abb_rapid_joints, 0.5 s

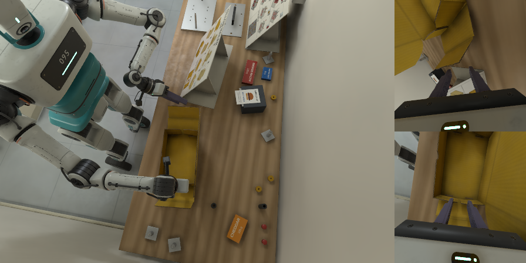R joints 56 18 -26 56 41 -105 89, 589 -247 866, -3 14 -99, 97 25 1, 44. L joints 56 31 -91 120 12 -99 170, 473 130 860, 69 17 -71, -73 18 -66, 55. Torso joints 389. Base. Camera 738 -308 1815, -14 31 -94, 95 31 -4
T_ROB_R: MoveAbsJ [55.7,17.9,-26.3,56.3,41.1,-104.7,88.6], vmax, fine, tool0;
T_ROB_R: g_MoveTo 43.6;
T_ROB_L: MoveAbsJ [56.2,31.2,-90.9,120.2,11.7,-98.8,169.7], vmax, fine, tool0;
T_ROB_L: g_MoveTo 55.2;
Set_torso [388.7];
Set_base [0.0,0.0,0.0];

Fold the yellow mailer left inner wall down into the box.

T_ROB_R: MoveAbsJ [55.3,17.5,-26.6,54.7,40.9,-103.5,87.9], vmax, fine, tool0;
T_ROB_R: g_MoveTo 44.6;
T_ROB_L: MoveAbsJ [43.4,19.4,-80.7,107.6,0.7,-98.3,160.4], vmax, fine, tool0;
Set_torso [389.6];
